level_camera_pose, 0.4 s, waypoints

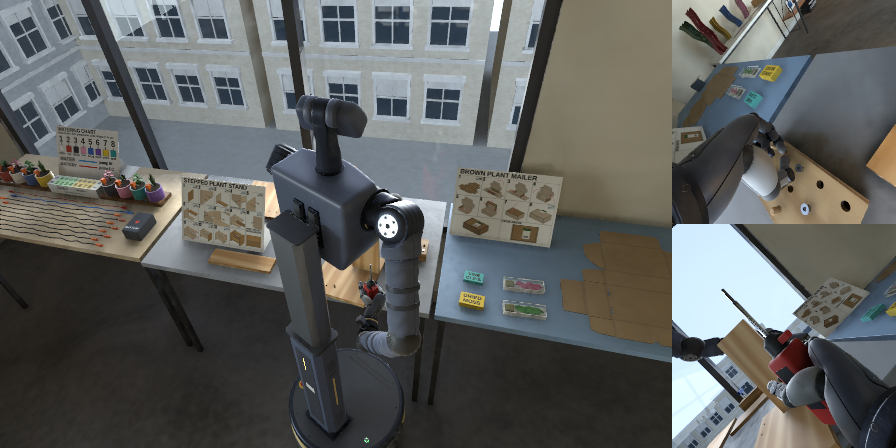R 9 1282 1071, -42 -5 90, 88 -26 40, 0, tips 24 33 125, 21 47 112, 6 33 95, -8 33 95, -26 44 104. L 207 1377 1327, 0 100 0, -69 0 72, 0, tips 18 -35 106, 19 -53 108, 7 -43 68, -10 -41 60, -21 -40 55. Base. Camera 2225, -5 67 74, 100 8 0
R502820518458495590588474540000t500500500i500500500m500500500r500500500l500500500 L552844582500600500431500572000t500500500i500500500m500500500r500500500l500500500 B500500500

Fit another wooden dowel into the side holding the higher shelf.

R502820518458495591588474540000t496521495i499486492m501493483r502493490l509492494 L552841582t500498499i500503499r500499500l501500500
